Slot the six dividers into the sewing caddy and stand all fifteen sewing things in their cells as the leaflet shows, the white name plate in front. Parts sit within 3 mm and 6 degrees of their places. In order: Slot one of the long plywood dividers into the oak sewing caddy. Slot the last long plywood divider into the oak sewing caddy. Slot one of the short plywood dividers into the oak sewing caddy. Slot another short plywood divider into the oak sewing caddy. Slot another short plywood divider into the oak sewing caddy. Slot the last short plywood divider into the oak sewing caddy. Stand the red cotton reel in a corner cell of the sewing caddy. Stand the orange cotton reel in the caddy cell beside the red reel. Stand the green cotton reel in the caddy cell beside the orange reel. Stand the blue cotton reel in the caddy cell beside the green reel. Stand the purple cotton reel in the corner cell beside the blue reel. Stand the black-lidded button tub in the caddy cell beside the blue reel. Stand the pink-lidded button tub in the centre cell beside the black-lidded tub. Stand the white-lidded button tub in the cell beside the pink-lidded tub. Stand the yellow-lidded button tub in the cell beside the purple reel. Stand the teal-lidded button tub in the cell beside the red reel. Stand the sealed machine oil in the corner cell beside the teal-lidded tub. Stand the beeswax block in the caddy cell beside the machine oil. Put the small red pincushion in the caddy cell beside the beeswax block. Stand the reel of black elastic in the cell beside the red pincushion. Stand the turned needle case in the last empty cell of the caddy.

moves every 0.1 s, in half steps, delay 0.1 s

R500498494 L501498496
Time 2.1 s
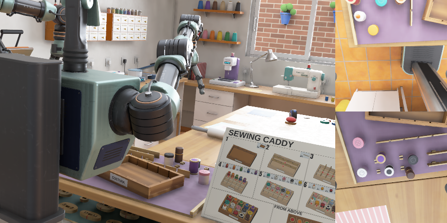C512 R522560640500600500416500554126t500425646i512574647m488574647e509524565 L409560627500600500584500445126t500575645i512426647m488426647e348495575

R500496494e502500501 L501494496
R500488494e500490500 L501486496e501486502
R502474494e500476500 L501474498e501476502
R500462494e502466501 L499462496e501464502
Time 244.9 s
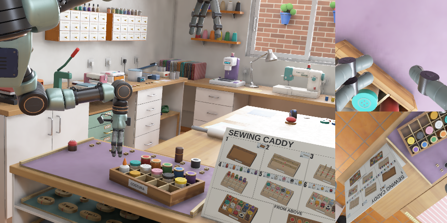C512 R530505559500600500463500593126t500425646i512574647m488574647e477473505 L463624633500600500501500600043t500531646i512470647m488471647e391572598

L451500582500496500500
L440498594500494500500i500498500
L434498594501494498500
L430498591501494498500
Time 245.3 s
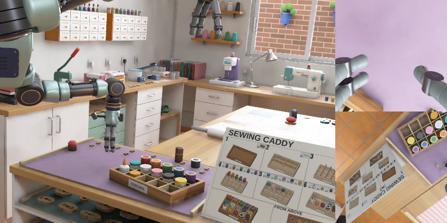C512 R530505559500600500463500593126t500425646i512574647m488574647e477473505 L453624650500600500498500600053t500536646i512465647m488466647e384566609

L429498589502494501500
R496500491 L426498586502494501500
L420498582500494500500
L414498575500492500500
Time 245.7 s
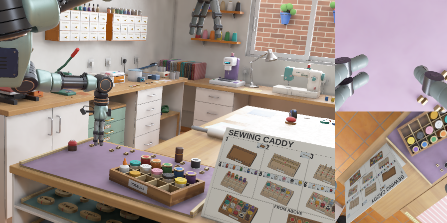C512 R530505559500600500463500593126t500425646i512574647m488574647e477473505 L438625668500600500493500600054t500536646i512465647m488466647e376557619

L407498569502492501500
L403500561502494499500
L403502555501496498500
L416506544
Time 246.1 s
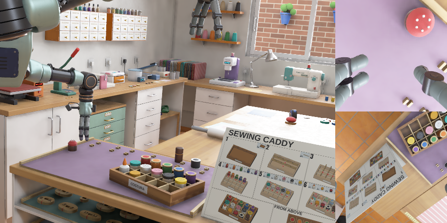C512 R530505559500600500463500593126t500425646i512574647m488574647e477473505 L419625683500600500489500599054t500536646i512465647m488466647e367548625

L433510534502498501500
L460514518
L479512509
L494506500500500500500
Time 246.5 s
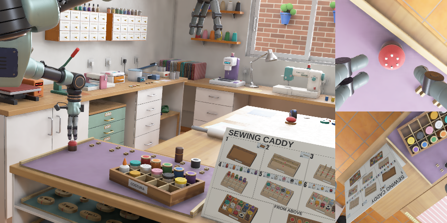C512 R530505559500600500463500593126t500425646i512574647m488574647e477473505 L407628689500600500488500599054t500536646i512465647m488466647e363544627

hold
hold
hold
hold
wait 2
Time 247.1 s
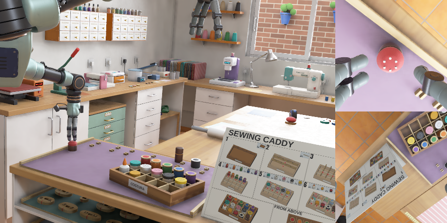C512 R530505559500600500463500593126t500425646i512574647m488574647e477473505 L407629690500600500488500599054t500536646i512465647m488466647e363545627

L499496496
hold
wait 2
L497506497
L497516497t500496500i500504500m500504500
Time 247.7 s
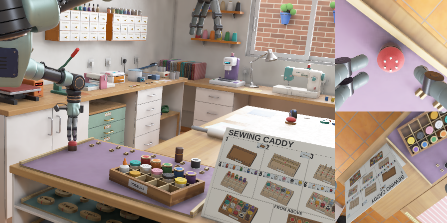C512 R530505559500600500463500593126t500425646i512574647m488574647e477473505 L407629689500600500488500599054t500536646i512465647m488466647e363544627

L499522498t500496499i500503499m500503499
L499520498t500497500i500503500m500503500
L499514498t500495500i500505500m500505500
L499508496t500495500
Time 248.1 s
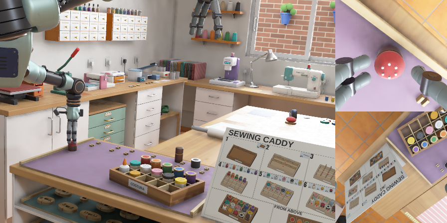C512 R530505559500600500463500593126t500425646i512574647m488574647e477473505 L407634690500600500488500599046t500532646i512469646m488469647e367547626

L499502496t500495500i500505500m500505500
Lt500495500i500505500m500505500
Lt500495500i500505500m500505500
Lt500499500i500505500m500505500
